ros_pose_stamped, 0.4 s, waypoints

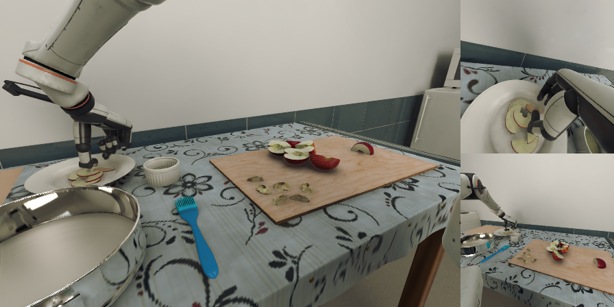R 867 -307 29, 15 0 -99, 14 -99 2, 15, tips 24 41 155, 24 92 157, 9 62 105, -14 58 91, -31 57 83. Camera 338 154 273, 29 -89 -35, -95 -30 -2
pose: {position: {x: 0.8666, y: -0.3065, z: 0.0294}, orientation: {x: 0.994, y: 0.071, z: 0.078, w: 0.003}}
gripper: {position: 0.0146}
thumb: {thumb_x: 0.0240, thumb_y: 0.0409, thumb_z: 0.1548}
index: {index_x: 0.0245, index_y: 0.0920, index_z: 0.1565}
middle: {middle_x: 0.0092, middle_y: 0.0616, middle_z: 0.1046}
ring: {ring_x: -0.0141, ring_y: 0.0585, ring_z: 0.0913}
little: {little_x: -0.0310, little_y: 0.0567, little_z: 0.0825}

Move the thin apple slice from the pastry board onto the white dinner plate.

pose: {position: {x: 0.8477, y: -0.3000, z: 0.0998}, orientation: {x: 0.995, y: 0.071, z: 0.077, w: 0.003}}
gripper: {position: 0.0143}
thumb: {thumb_x: 0.0241, thumb_y: 0.0410, thumb_z: 0.1548}
index: {index_x: 0.0241, index_y: 0.0915, index_z: 0.1564}
middle: {middle_x: 0.0092, middle_y: 0.0620, middle_z: 0.1044}
ring: {ring_x: -0.0141, ring_y: 0.0575, ring_z: 0.0933}
little: {little_x: -0.0295, little_y: 0.0549, little_z: 0.0844}
